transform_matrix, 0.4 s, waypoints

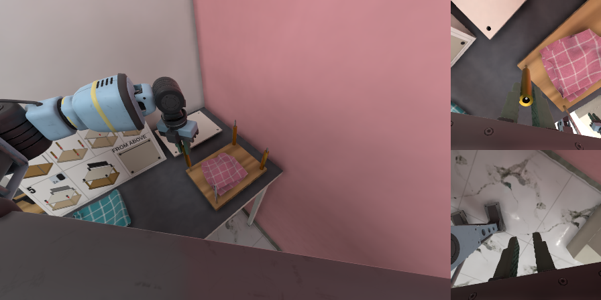R 64 -316 502, 0 -1 -100, -1 -100 1, 22. L 484 203 959, -1 0 -100, -14 -99 1, 17. Base. Head 8 50. Camera 144 11 1389, 64 9 -77, 14 -99 0
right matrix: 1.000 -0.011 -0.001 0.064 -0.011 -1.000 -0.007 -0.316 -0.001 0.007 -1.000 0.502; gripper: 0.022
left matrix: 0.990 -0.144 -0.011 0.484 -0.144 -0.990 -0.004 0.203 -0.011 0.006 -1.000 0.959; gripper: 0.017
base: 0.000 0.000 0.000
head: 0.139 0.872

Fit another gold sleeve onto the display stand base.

right matrix: 1.000 -0.011 0.000 0.064 -0.011 -1.000 -0.007 -0.316 0.000 0.007 -1.000 0.502
left matrix: 0.989 -0.144 -0.009 0.484 -0.144 -0.990 -0.005 0.203 -0.008 0.006 -1.000 0.918; gripper: 0.000
head: 0.139 0.870
